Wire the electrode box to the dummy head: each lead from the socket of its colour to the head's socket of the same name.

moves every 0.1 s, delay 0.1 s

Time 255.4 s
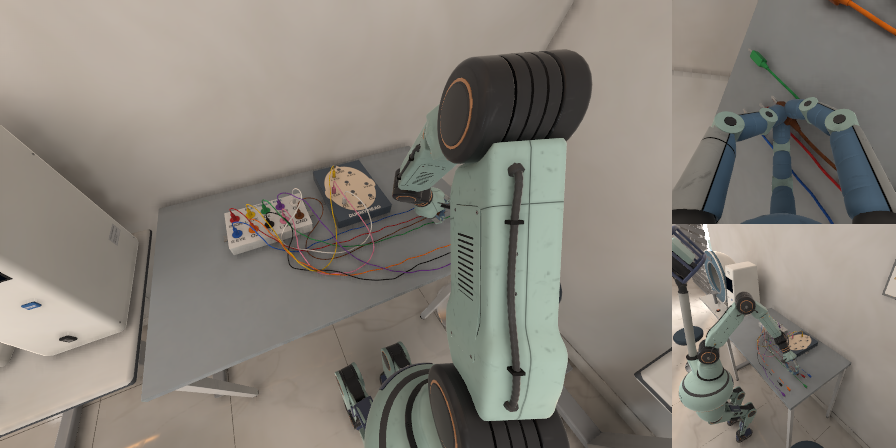C552 R587646378565571526434570473003t500494645i511503646m488504646e544529311 E478552

R499495499
hold
hold
hold
R498495502500501501500
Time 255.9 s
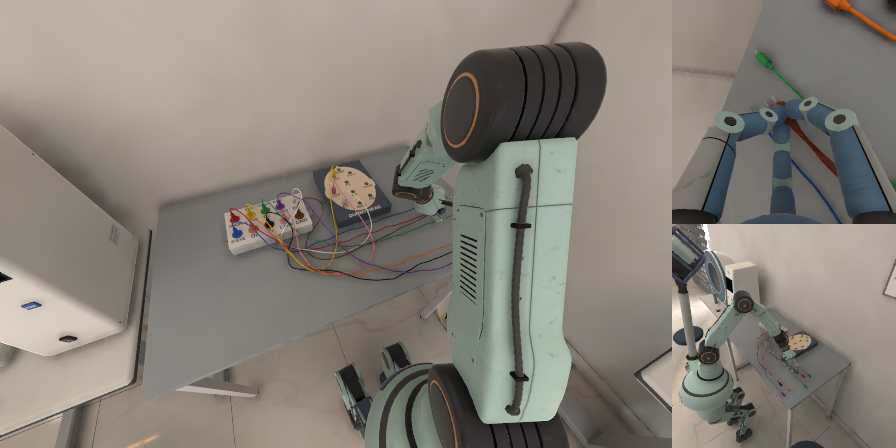C552 R586642377565571526434570473003t500494645i511503646m488504646e544528310 E478552

R495489504500501503500
R491486507500502506500
R487486510500503508500
R482486514499504511500
R477487517499505514500
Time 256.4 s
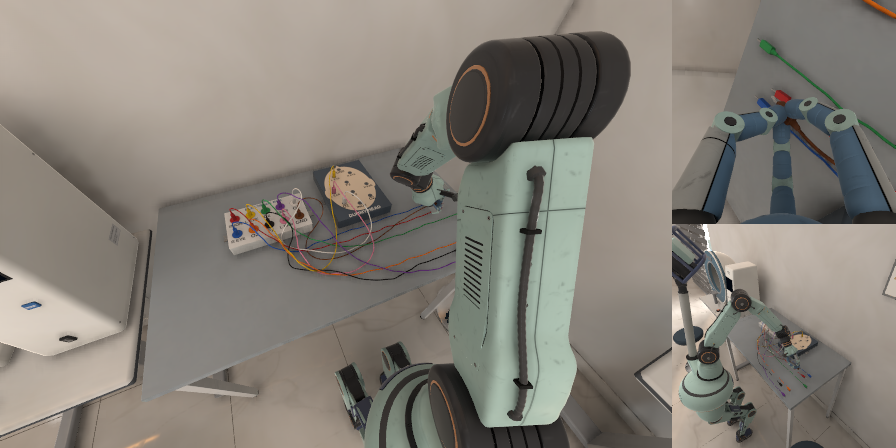C552 R582637380560576524428565475003t500494645i511503646m488504646e544525307 E478552

R474488520499506516500
R472489522499506517500
R470490522499506518500
R470491522499506518500
R469492523499506518500
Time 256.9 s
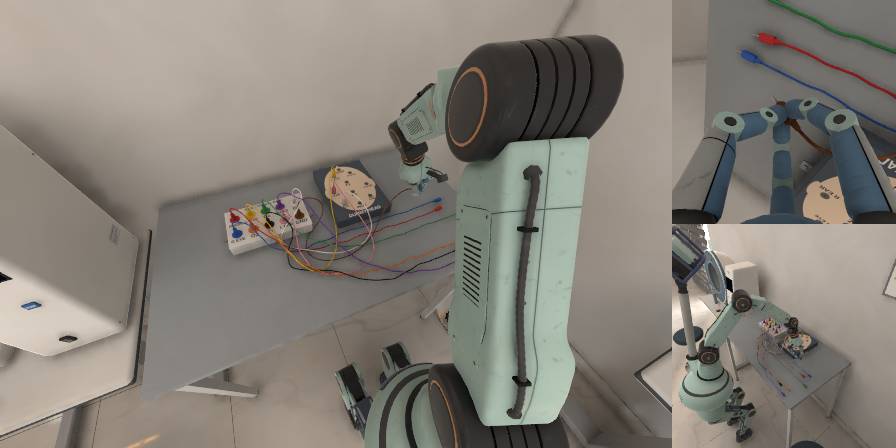C552 R565631392535592516409537483003t500495645i511503646m488504646e544526308 E478552

R470494523499506518500
R470494522499506517500
R471496522499507517500
R470497522499507518500
R470497522500506518500
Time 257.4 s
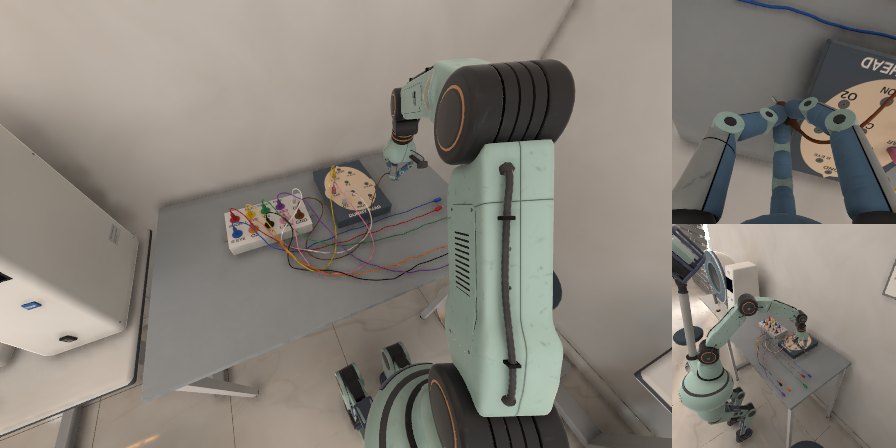C552 R547628404505599511400506495003t500495645i511503646m488504646e545532315 E478552

R470498522500506518500
R470499522499507518500
R470501523499507518500
R470502522499506518500
R469503522499506518500
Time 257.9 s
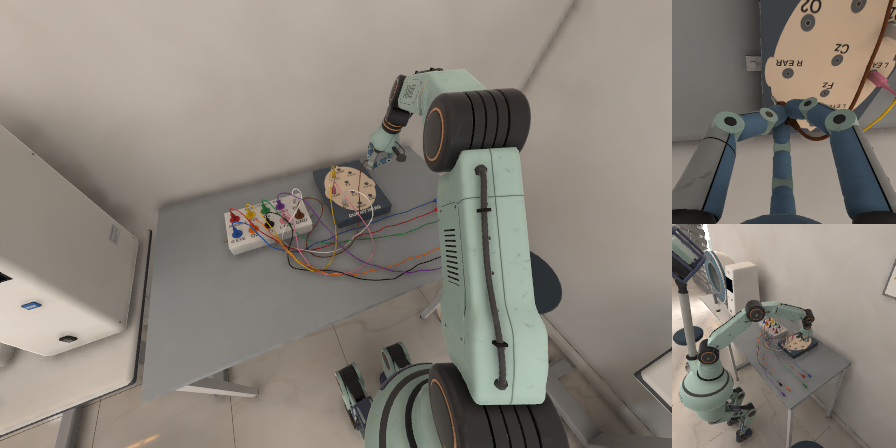C552 R529627416475596511404474506003t500495644i511503646m489504646e546543324 E478552

R470504522499507518500t500507495i479492487m521491487
R471505521499507517500t500506497i479494488
R473507519499506516500
R476508516499505514500t500506497i478495487
R480509513500505512500i477495487
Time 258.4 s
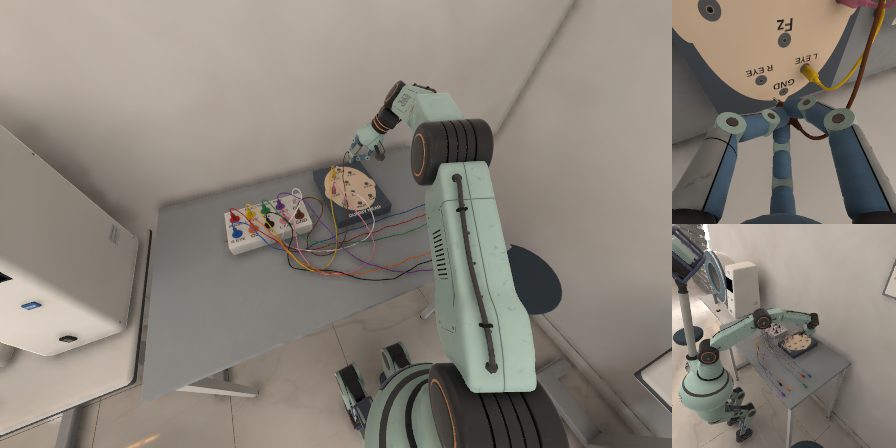C552 R512629426448585512417447517001t500498643i511501646m489503646e547557333 E478552

R484510511500504510500
R486511509500503508500
R490511507
R494509504
R498505501500500501500
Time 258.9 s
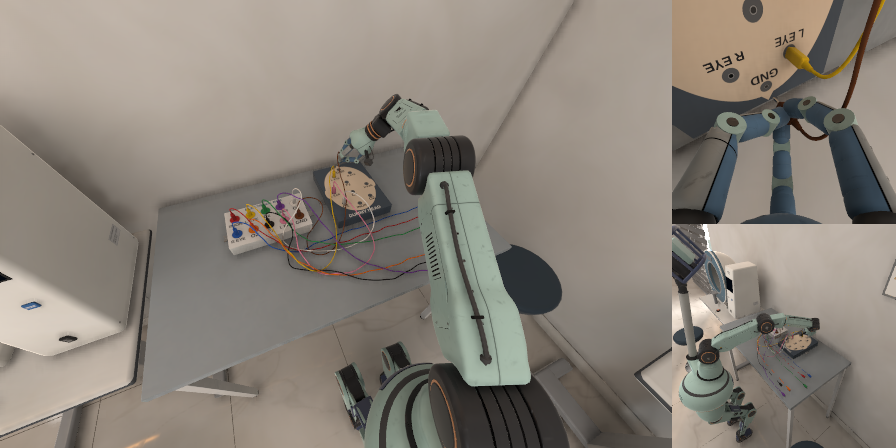C552 R505633431438577515426436522001t500498643i511502646m489503646e547567337 E478552

Rt500505497i476496487m522492487
hold
R500500500
R500501500
R500503499498500498500
R500505499496500496500i476497486m522492486
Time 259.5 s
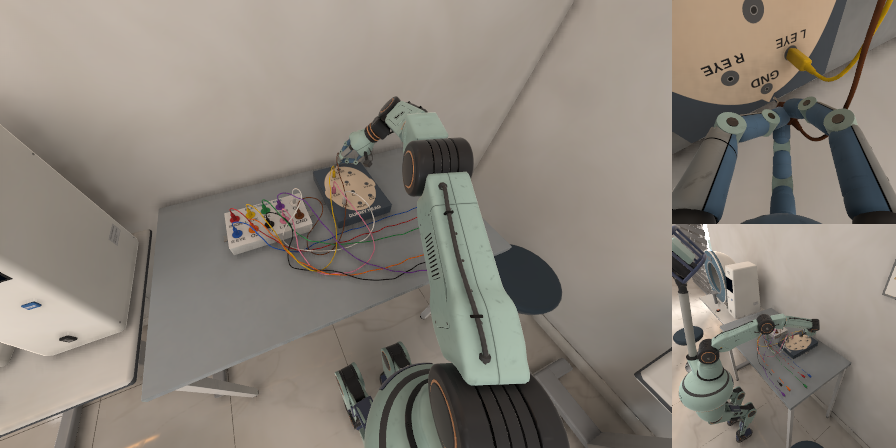C552 R504635432437577515427436522001t500498643i511502646m489504646e547568337 E478552

R500506500497500497500
R500507500
R500505500
R500505500
R500506500t500504498i475497486m523492486
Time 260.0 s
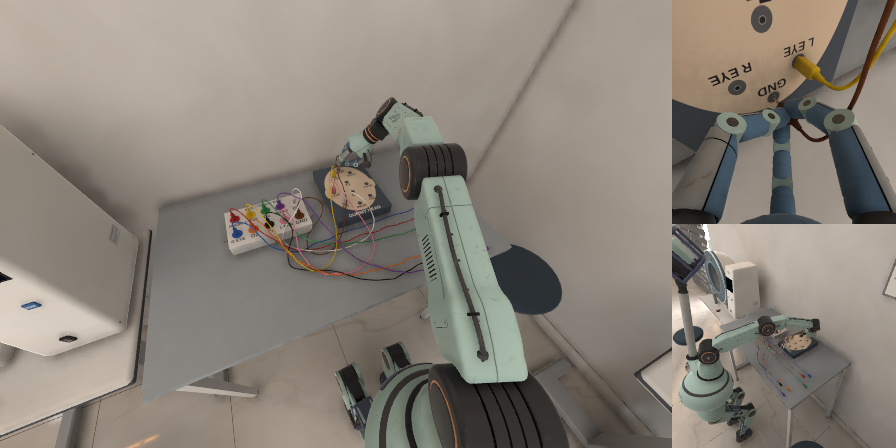C552 R504638431440579512424439524001t500498643i511502646m489503646e546572339 E478552

R500506500
R500506500
R500507500
R499508500t500503499m522493487
R499508500
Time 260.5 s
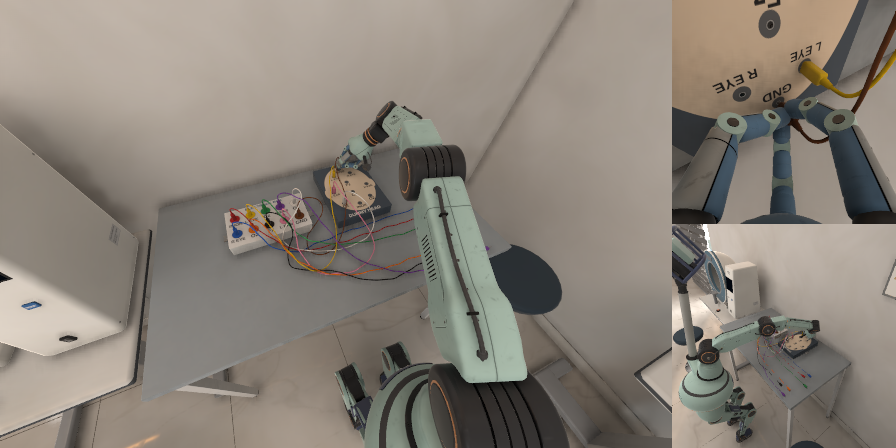C552 R504640431440579512424439524000t500498643i511503646m489504646e546573339 E478552

R499507500
R499506500t500501499i474497485m522492486
hold
hold
R499505500
R499506500t500501500m523493486
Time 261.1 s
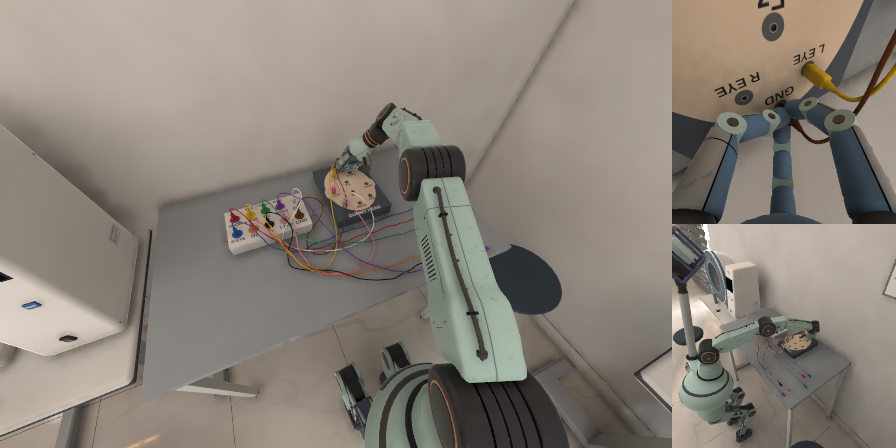C552 R504641431440579512424439524001t500498643i511503646m489504646e546573339 E478552

R499507500
hold
R499506500499500499500
Rt501500500i473497484
R499506500
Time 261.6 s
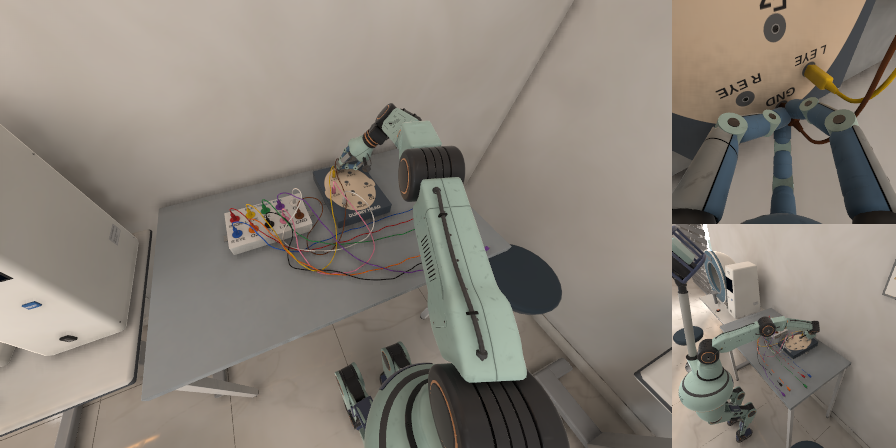C552 R504642432440579512424439524000t500499643i511504646m489504646e546573339 E478552

hold
R499505500t500506496i476495486m521492487
R499502500
R499498500
R499498500t500502499i475496486m522492487
R499498500
Ri475496485m523493486
Rt500503498
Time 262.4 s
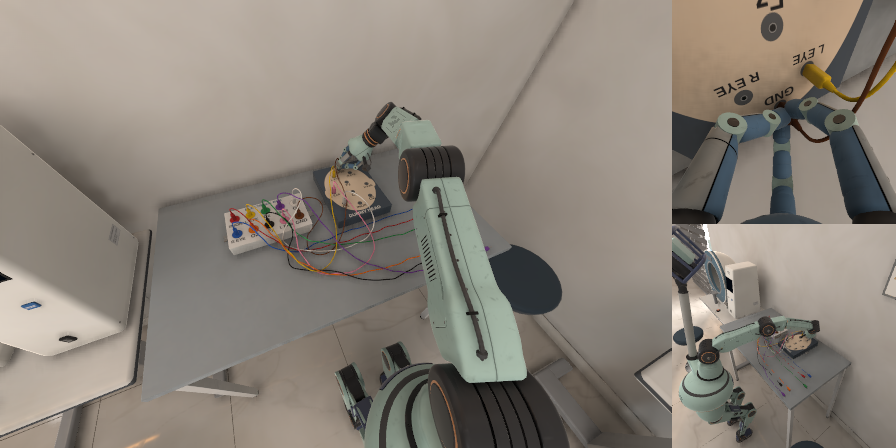C552 R504641431441580512424440524000t500499643i511503646m489504646e546573339 E478552

Ri482494490m517494490
R500499500t500501499i493499497m506498497
Rt500499500i501501500m499501500
Rt500497500i502503500m497502500
Rt500495500i504503500m496503500
Rt500485503i506507500m493506500
Rt500486503i505506500m496505500
Rt500490503i502504500m499503500
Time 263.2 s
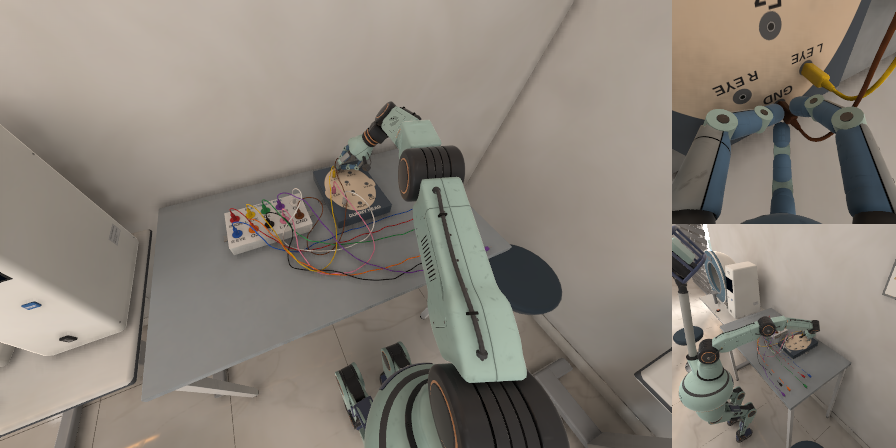C552 R504641431441580512424440524017t500488644i516507647m483507646e546573339 E478552

Rt500496501
R500499500t500498501m501501500
R500497500
R502494499
R505493498
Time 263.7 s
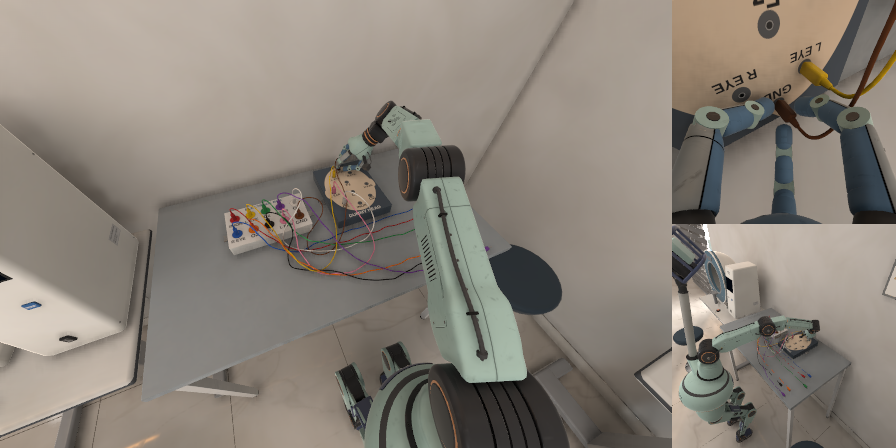C552 R504640431441580512424440524024t500481647i518510647m483510646e546573339 E478552

R509491496
R513490494500499498500
R518490491501497494500
R521491489501496490500
R523492486501494487500
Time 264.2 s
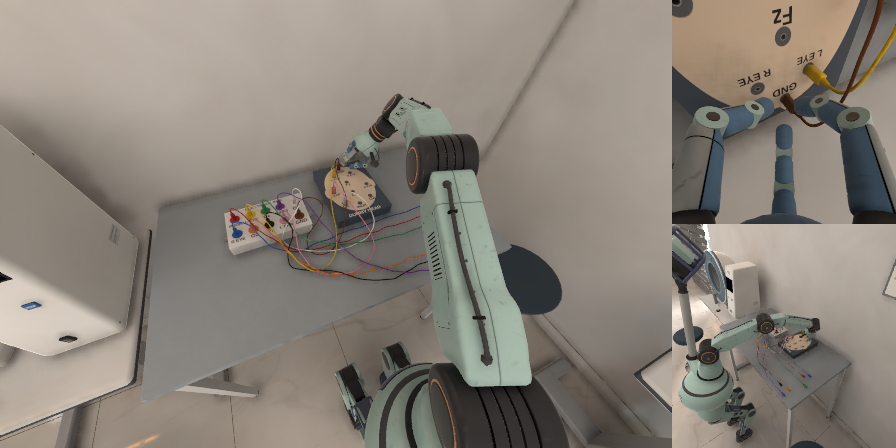C552 R510636429444582511421443522024t500480647i518510647m483510646e548566337 E478552

R525493484502493485500
R525495483502493483500
R525496483502493483500
R525497483502492483500
R526498482501492483500
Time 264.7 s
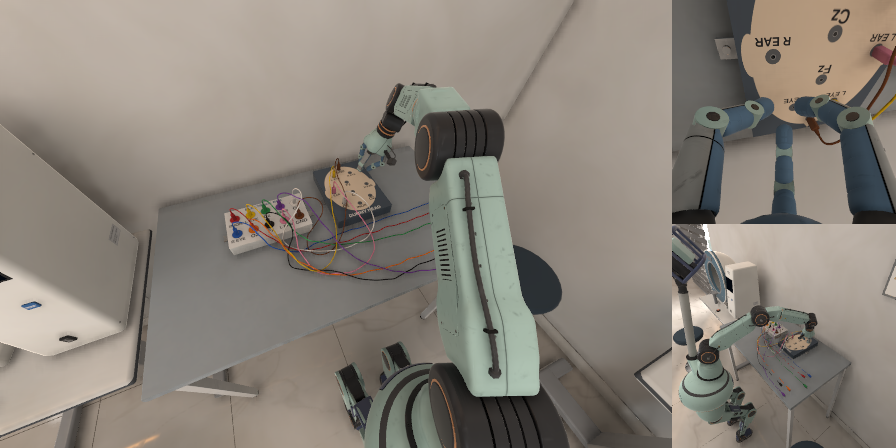C552 R524633420467594510407466510024t500480647i518510647m483510646e547552330 E478552

R526499481501493483500
R526500481502493483500
R526500481502493483500
R525501482502493483500
R525502482502492483500
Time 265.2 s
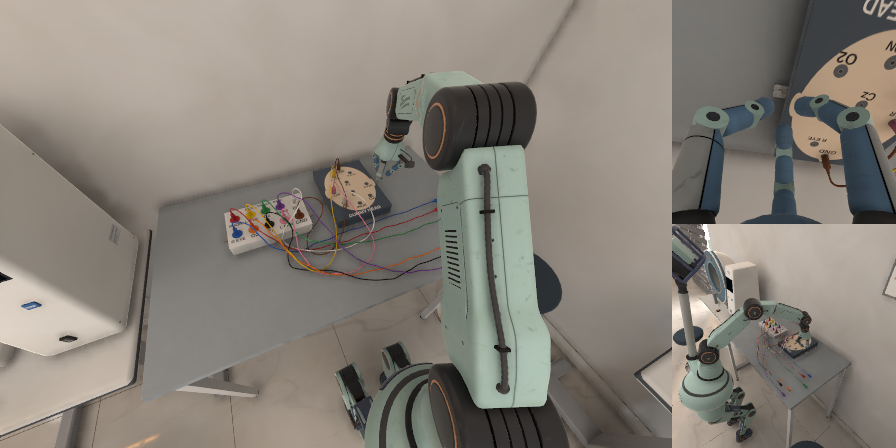C552 R540632410495599511400496495024t500480647i518510647m483510646e545540322 E478552

R524502481502492483500
R525503481502493483500
R525504481502493483500
R525505481501493483500
R525505481501493483500
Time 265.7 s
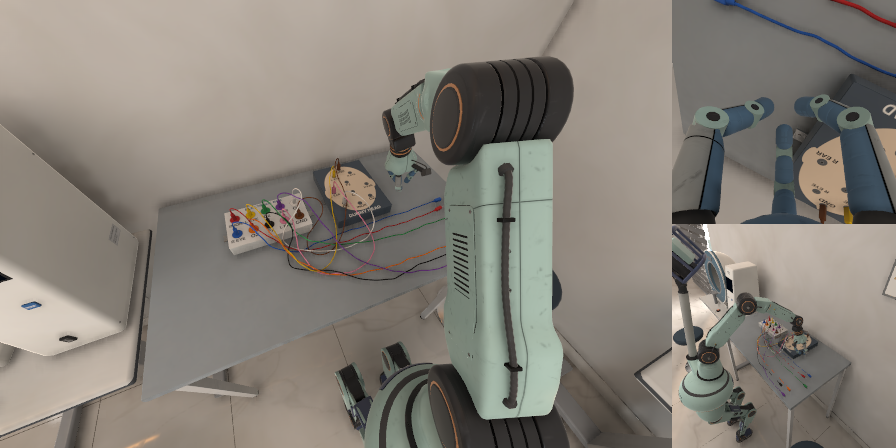C552 R556634399527595518407530480024t500480647i518510647m483510646e543531314 E478552

R526506481502493483500
R525507481502493483500
R524508482502493484500
R522509484502494485500
R519509487502495487500
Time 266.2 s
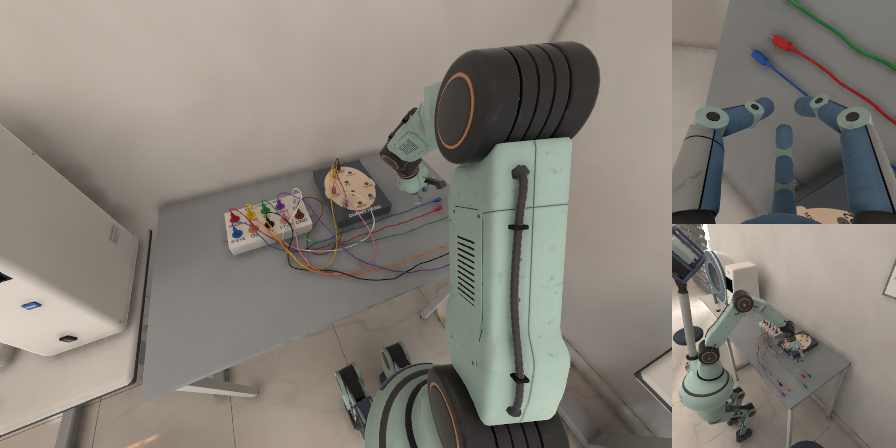C552 R571637390551582526423557471024t500480647i518510647m483510646e542527309 E478552

R516509489501495489500
R513509492501496491500
R511509494501497493500
R508509496500498495500
R506509497
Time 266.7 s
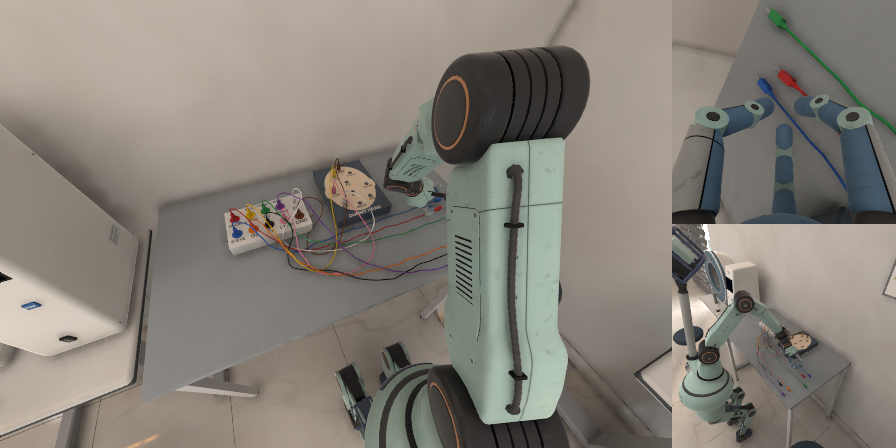C552 R579642385561572533436570467024t500480647i518510647m483510646e542528311 E478552

R503506498
hold
R500500500
hold
R501500501
R505502502
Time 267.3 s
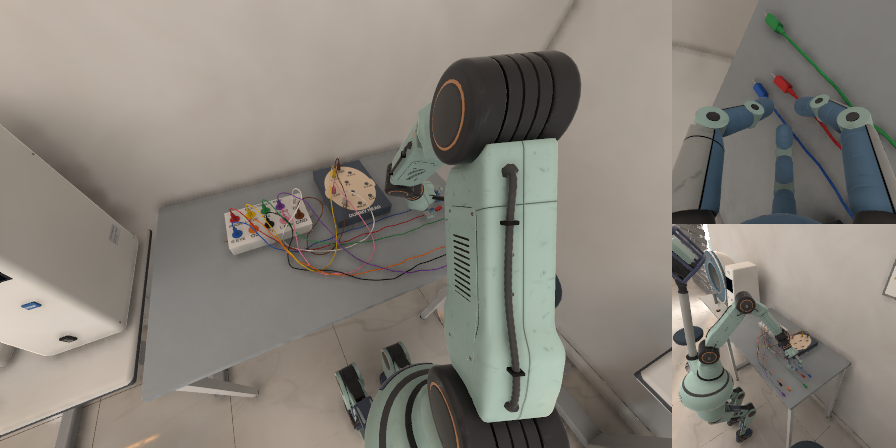C552 R580644385562571533437570466024t500480647i518510647m483510646e542530312 E478552

R510504503500499500500
R515505504
R518506505500499500500
R519508506
R516510506500499500500
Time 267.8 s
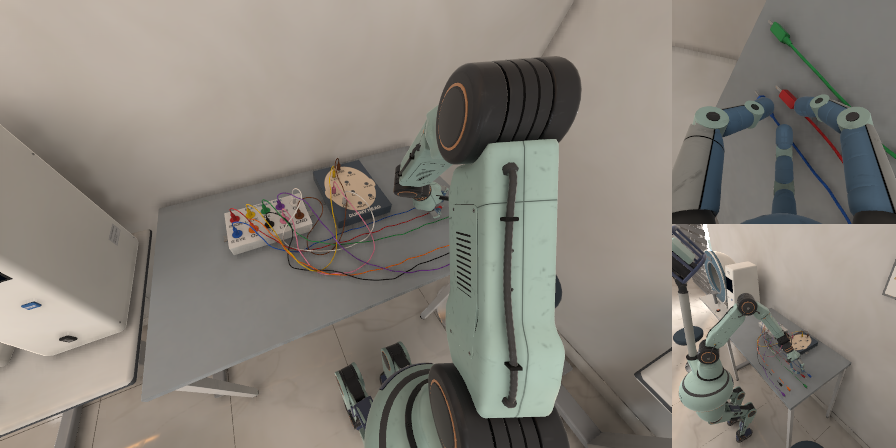C552 R587647387562571534438570465024t500480647i518510647m483510646e545531314 E478552

R510512504
R504512502
R501510500
R500507500
hold
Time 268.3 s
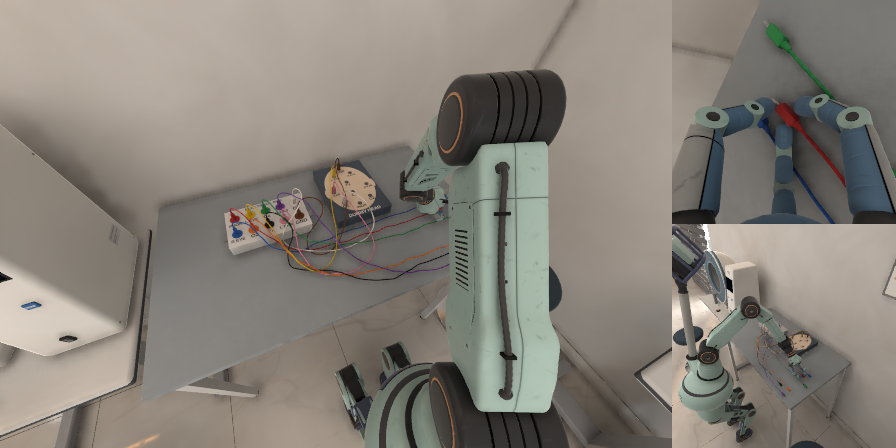C552 R591652389561571534438570465023t500480647i517509646m483510646e548536318 E478552

Rm499502501
Ri500503501
Rm499503502
Rt500505500i496501501m503501501
Ri496500501m503500501
Rt500505500i495500500m504499500
Rt500505500i495499500m504499500
Rt500505500i495499500m504499500
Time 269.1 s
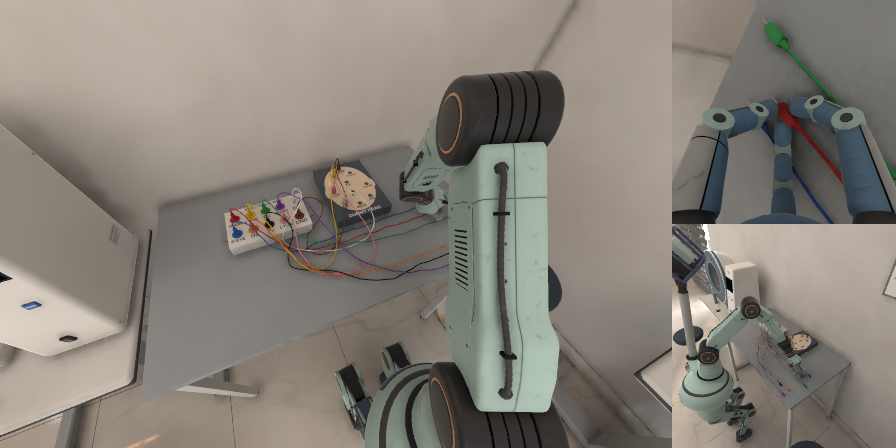C552 R590652389561571534438570465014t500485647i514506646m486507646e548536319 E478552

R500501500t500505500i500502500m500502500
Rt500505500
Rt500505500
Rt500503498i494498498m505499498
Rt500504497i491496497m508497497
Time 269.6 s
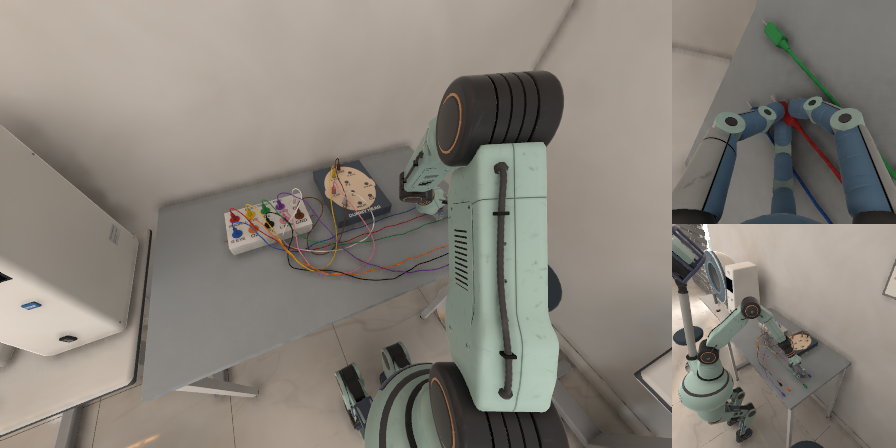C552 R590652389562571534438570465008t500492647i512506646m487506646e548536319 E478552

R500501500m508496497
R500497500t500505497i491496496m509496497
R500492500t500506497i490496495m510496496
R500488500i489496494m511496494
R499485499t500505497i487495493m512495493
R498485499i486495493m513495493
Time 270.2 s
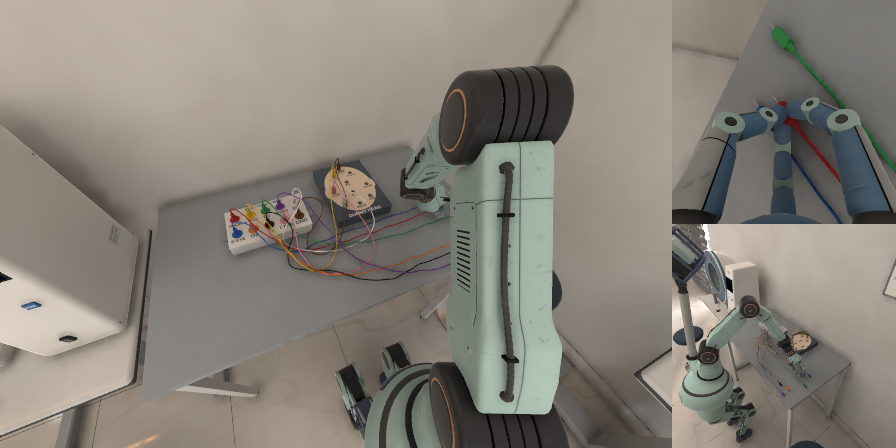C552 R590649389561571534438570465004t500494645i511505646m488505646e548534317 E478552

R498485499t500506497i485494492m514495493
R498488499i484494491m515494492
R498491499t500507496i483493490m517494490
R498495499t500508496i482493490m518493490
Ri481493489m519493489
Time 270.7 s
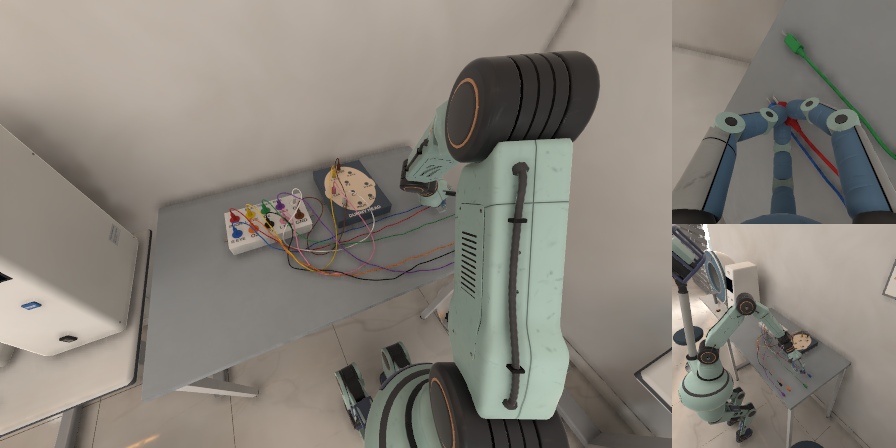C552 R589642388561571534438570465003t500495644i511504646m488505646e547530313 E478552

Rt500509495i480492487m520493488
Ri479492487
R500499501
R499495501500500501500m521492487
R497490500499500502500
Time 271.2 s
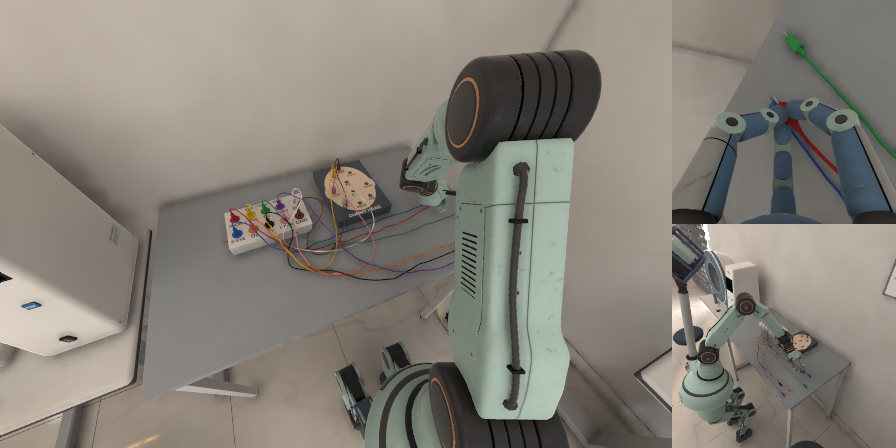C552 R589642388561571534438570465003t500496644i511504646m489505646e547530312 E478552

R494488500498500504500m521493487
R491488500497501507500
R488487501495501510500
R485487502495501511500t500507496i478493487
R481488502494501512500
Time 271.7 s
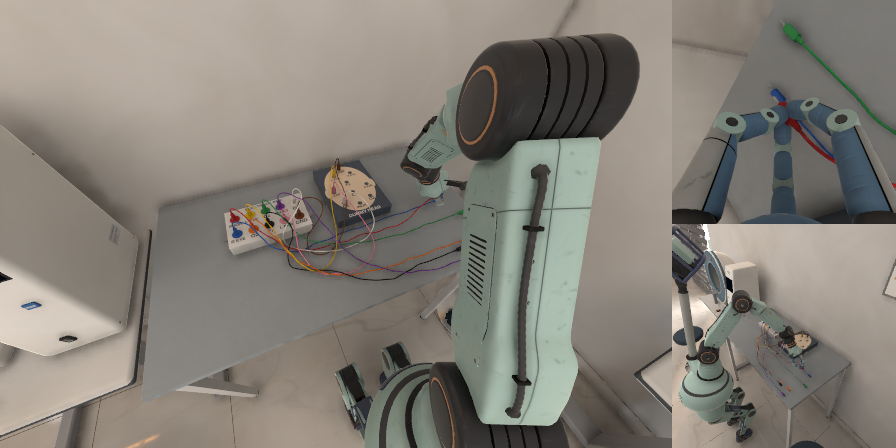C552 R585636388554579530431562462003t500496644i511504646m489505646e547526308 E478552

R479488501493501514500
R476489502493501516500i478494487
R473490502492501517500m521494487
R472491502492501517500
R471493502492501517500m521494488
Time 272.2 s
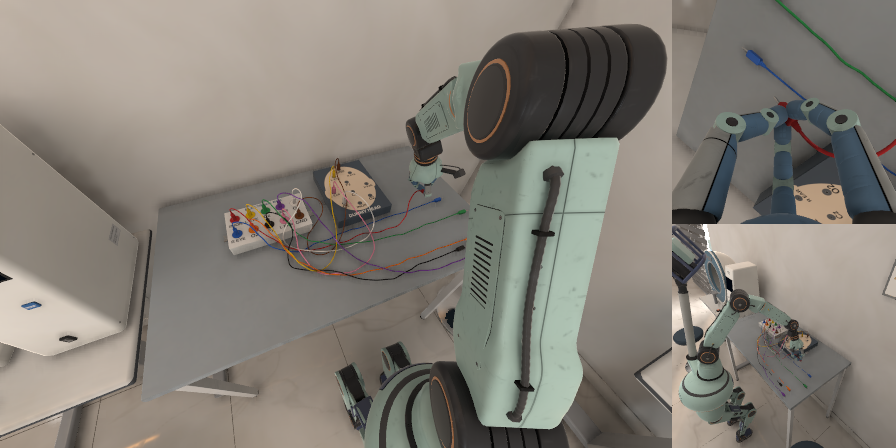C552 R572631388531593518417536458003t500496644i511505646m489505646e548524305 E478552

R471494501492502518500
R471495501491502518500
R472496501491501518500
R471498501492501517500t500506497i478494487
R471499501492502517500
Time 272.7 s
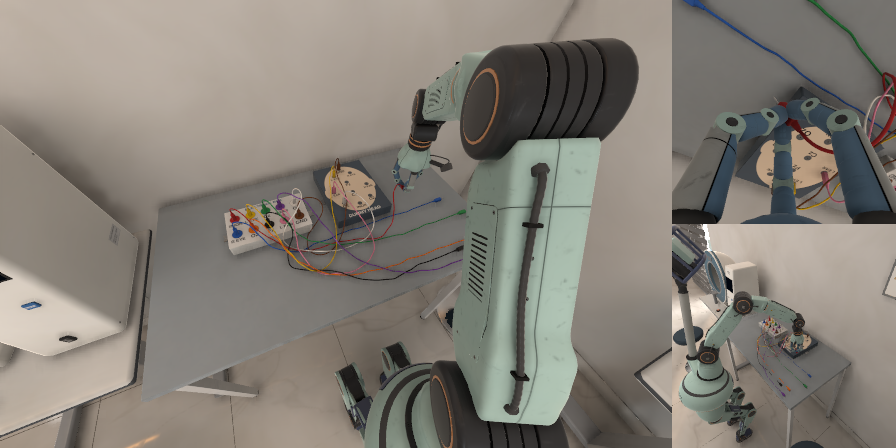C552 R553627389497600501410497457003t500496644i511505646m489505646e549527309 E478552

R471500501492502518500
R471502501491501518500
R471504501491501517500m522495487
R473505501492502517500
R475506500493502516500t500505497
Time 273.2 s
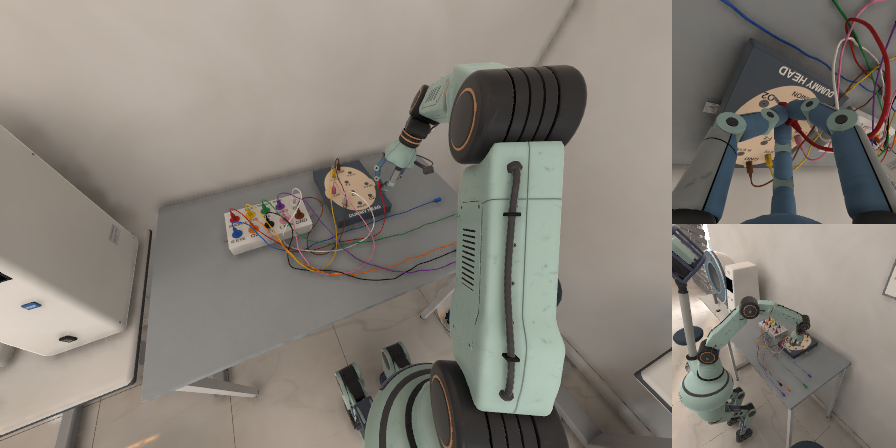C552 R537627389469594487414466462003t500496645i511505646m489505646e551534317 E478552

R478507500493501514500
R481509500494501512500i477494486
R484511500496501510500
R486512499497501508500
R490511499498500505500i477495486
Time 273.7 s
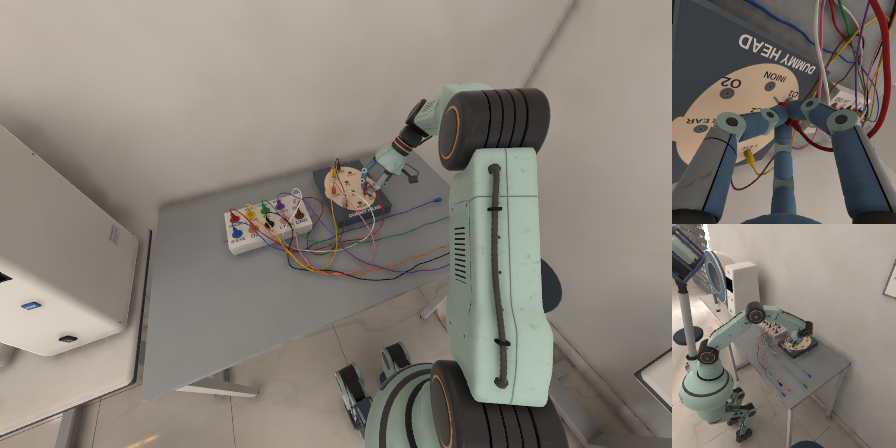C552 R525631388446581477425441469003t500496644i511505646m489505646e552542324 E478552

R495510499499500502500t500504498
R498506499
R499502499
hold
Rm523495487
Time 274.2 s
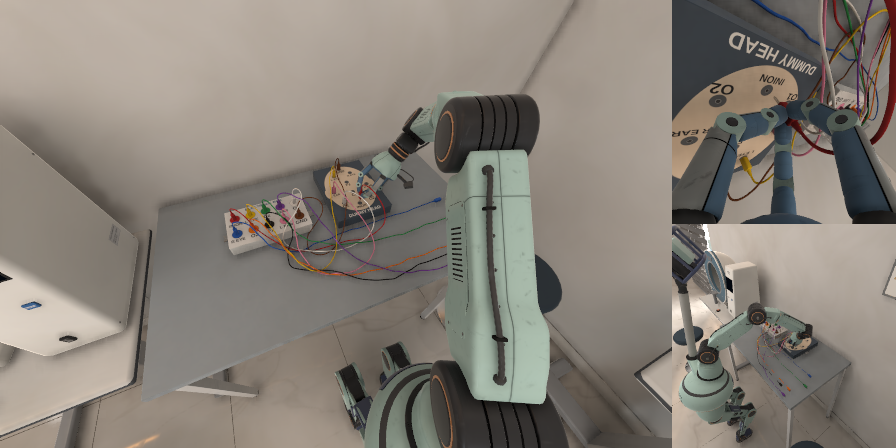C552 R522634388443579476427439470003t500495645i511505646m489505646e552545326 E478552

hold
R501503501
R501506502499500500500
R501507502t500503499i476495486
R500506501
R500505500m523495486
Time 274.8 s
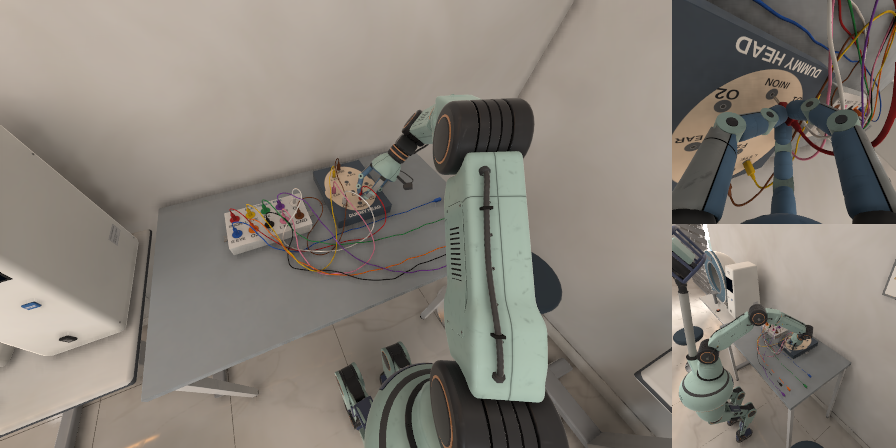C552 R523636388443579476427438471003t500495645i511505646m489505646e552547327 E478552

R500506500
R500506500
R500506500
R500507500
R500508500
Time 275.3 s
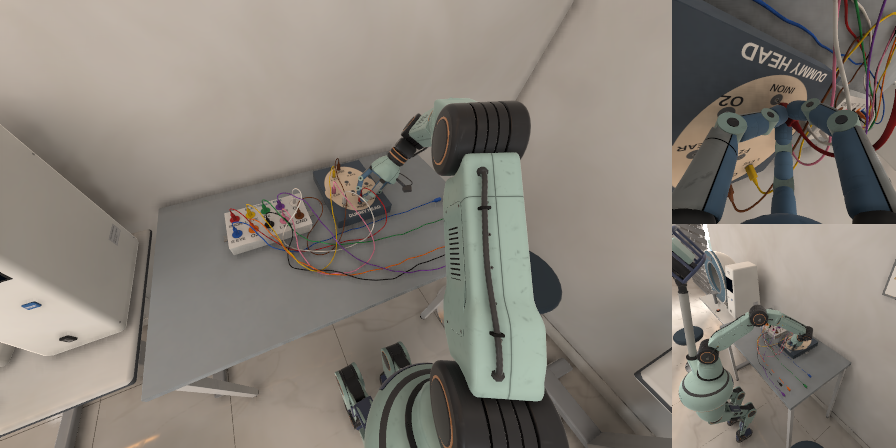C552 R523639389443579476427438471003t500496645i510506646m489506646e552548328 E478552

R499509500t500502499
R499508499i476494485
R499507499
hold
R499506500
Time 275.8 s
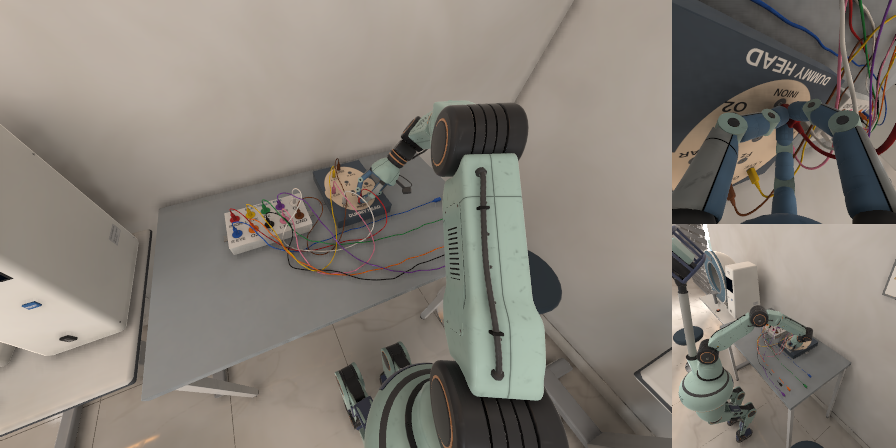C552 R523641389443579476427438471003t500497644i510507646m489507645e552549329 E478552

hold
Ri482493490m517493491
R499503499i493498497m507498497
R499500499t500499500i501500500m499500500
R499498500t500497500i502502500m498502500
R500495500t500495500i503502500m497502500
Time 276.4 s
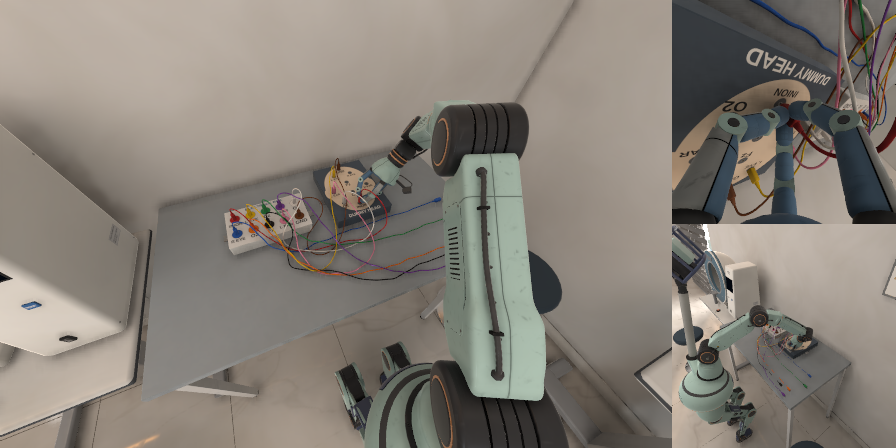C552 R523641389443579476427438471004t500497644i511507646m488507646e552549328 E478552

R500493500
R501493500
R501494500t500494501i499500500m500499500
R501494501t500493501i499499500m502499500
Rt500494502m501499501
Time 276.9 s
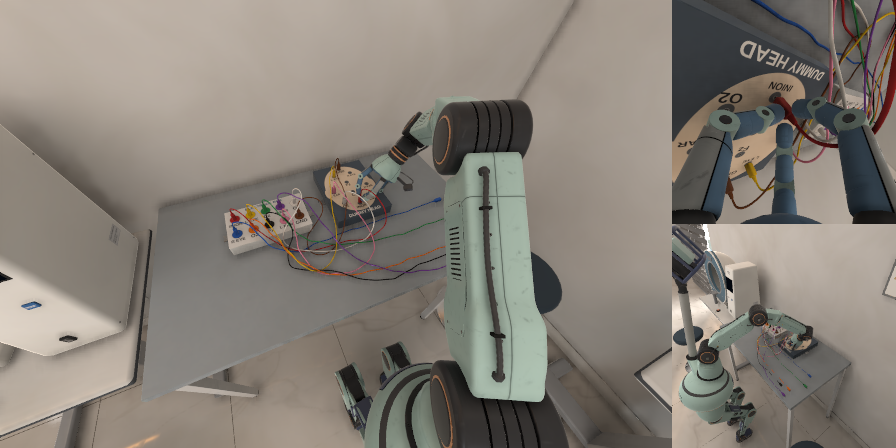C552 R523637389443579476427438471013t500491644i514509646m485509646e552547327 E478552

Rt500496501i500499500
Rt500498501
hold
Rt500504501i497498501m505497500
hold
Rt500505500i496498500m505497500
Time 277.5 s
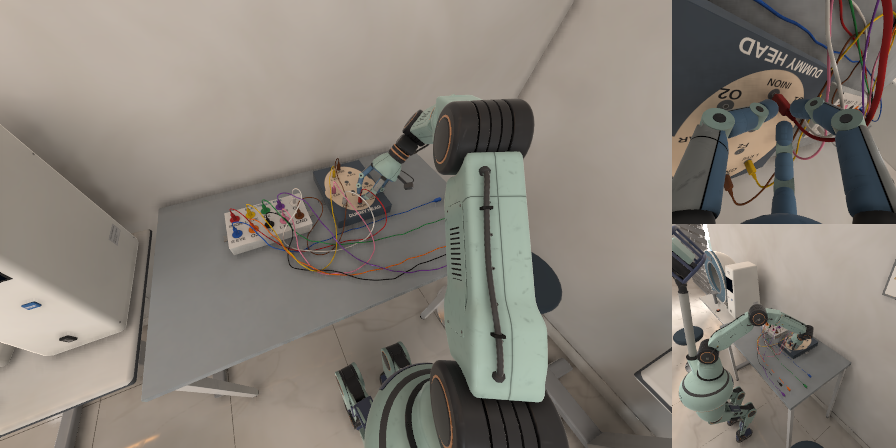C552 R523637389443579476427438471013t500486647i513507647m488507647e552547327 E478552

Rt500506500i495497500m505497500
Rt500506500i495497500m505497500
Rt500505500i495497500m505497500
Rt500502499i497498498m503498498
R500502499t500505496i492495494m508495494
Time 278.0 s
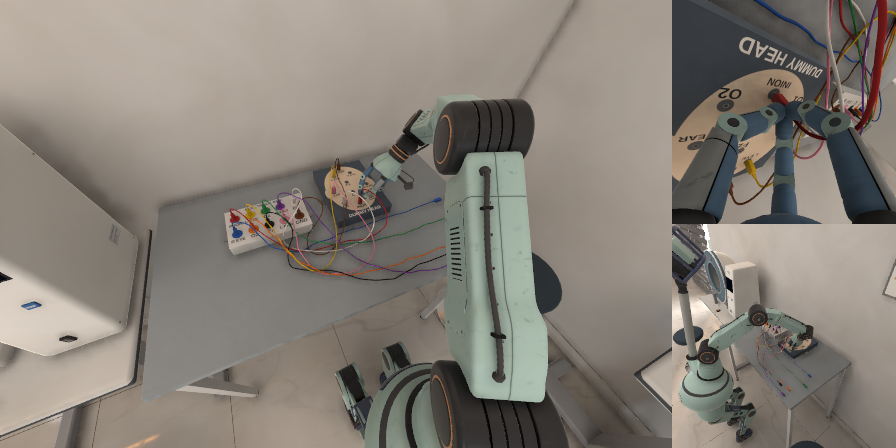C552 R523636389443579476427438471001t500493647i508505648m492505648e552547327 E478552

R500505499t500503498i495497496m505497496
R500506500t500504498i494497497m507496497
R500507500
R499509500t500503499
R499511500
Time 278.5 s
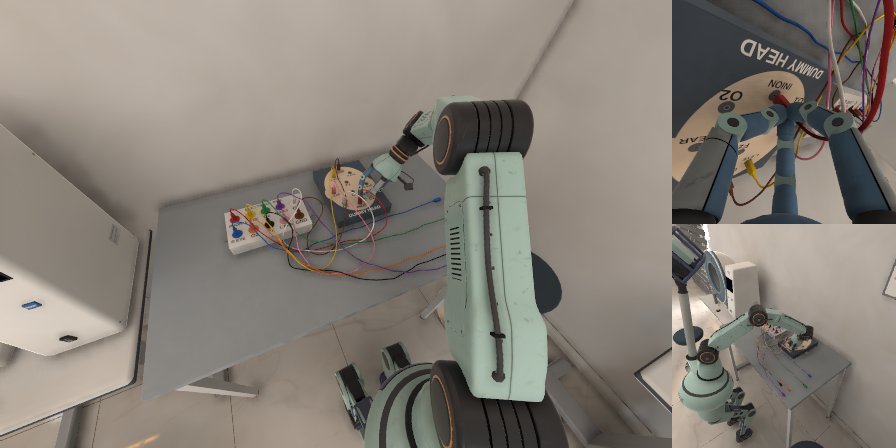C552 R523637389443578476427438471001t500495646i508507647m492507648e552547328 E478552

R499512500m507493496
R499513499t500504498i490492495m510491494
R499511499t500502499i493494497m507493496
R498513499
R498513499
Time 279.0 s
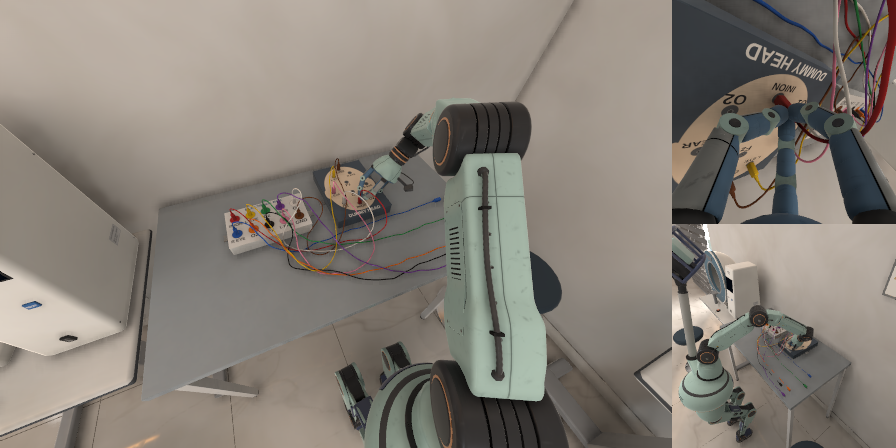C552 R523638389442578476428438471002t500496645i508508648m492508648e552548328 E478552

Rt500503498i491491495m511490494
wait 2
R497507498
R497502498
R497498499t500500501i494493496m508492495
R499495499t500501500m507494496
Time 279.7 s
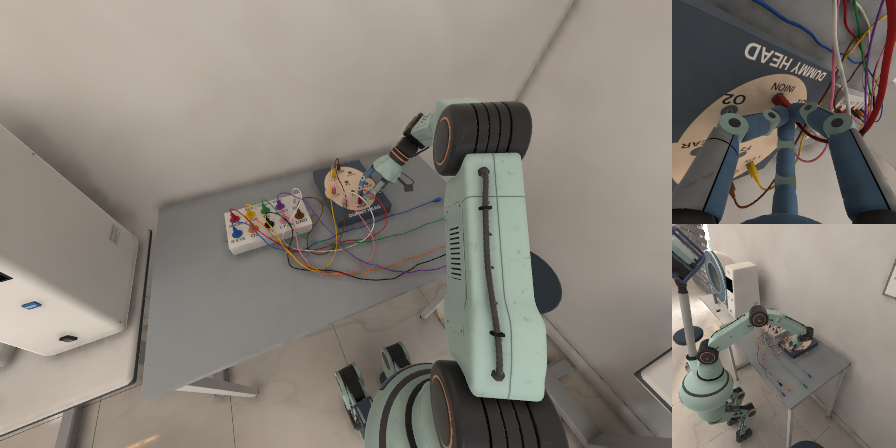C552 R523638389442578476427438471000t500497645i508506648m492507648e553548328 E478552

R500495499i494496497m507495496
hold
Rt500506497i490493494m512493493
Rt500507496i489492493m513492492
Ri489492493
R500500500t500502498i494495495m507496495
Rt500492500i504501498m497501498
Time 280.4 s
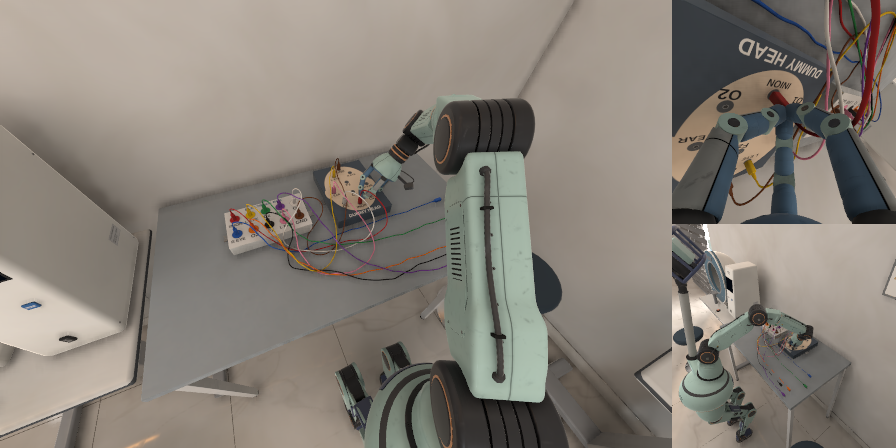C552 R523636389443579476427438471000t500495646i506505647m493504647e552547327 E478552

Rt500486501i510505500m490505499
Rt500487501i511505500m490506500
hold
hold
hold
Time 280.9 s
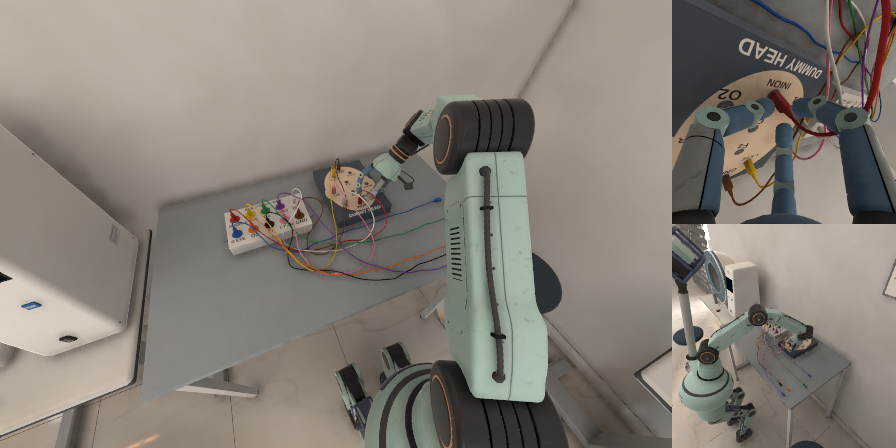C552 R523636389443579476427438471022t500481646i517509646m484510647e552547327 E478552

hold
R500499500
R500496500
R501494501
R504493502
R510491502500500499500
